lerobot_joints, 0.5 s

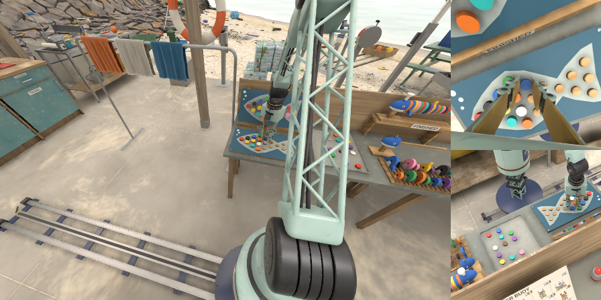R joints 37 47 106 0 27 34, 636 -454 43, 0 0 -100, -95 -32 0, 33. Torso joints 163. Base. Camera 51 173 772, 60 -32 -73, -46 -89 0
{"j1.pos": 36.9, "j2.pos": 47.0, "j3.pos": 106.4, "j4.pos": 0.4, "j5.pos": 26.5, "j6.pos": 34.0, "grip.pos": 19, "t1.pos": 162.9, "forward.pos": 0.0, "left.pos": 0.0, "turn_left.pos": 0.0}

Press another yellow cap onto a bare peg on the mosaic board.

{"j1.pos": 37.4, "j2.pos": 45.1, "j3.pos": 106.2, "j4.pos": 0.4, "j5.pos": 28.7, "j6.pos": 33.6, "grip.pos": 26, "t1.pos": 163.0, "forward.pos": -0.1, "left.pos": 0.0, "turn_left.pos": 0.0}
